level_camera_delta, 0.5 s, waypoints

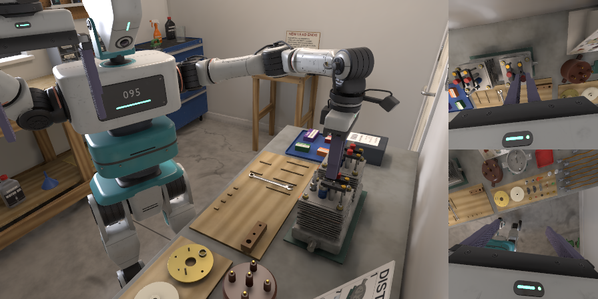R -289 192 448, 0 100 0, -84 0 -55, 128. L 247 415 591, -1 100 0, -54 -1 -84, 15. Base. Camera 652, -2 50 87, 100 5 0

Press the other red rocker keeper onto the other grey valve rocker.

L511515501500500499485
